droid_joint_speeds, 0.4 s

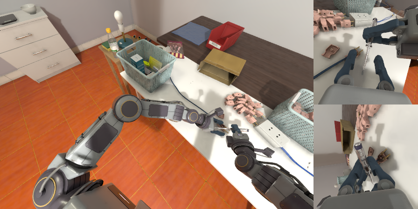R joints 141 9 5 113 -10 33 -136, 534 -182 85, 87 19 -45, -30 -51 -81, 6. L joints 104 2 48 71 -14 -6 116, 513 -133 65, 34 -86 -38, -93 -37 0, 42. Torso joints 252. Base. Camera 215 37 559, 42 28 -87, 55 -83 0

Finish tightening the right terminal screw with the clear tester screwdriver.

[0.00, 0.01, -0.01, 0.00, -0.01, 0.00, -0.01, 1.00, 0.00, -0.01, 0.00, 0.00, 0.00, 0.00, 0.00, 0.42, 0.000, 0.000, 0.004, -0.130]
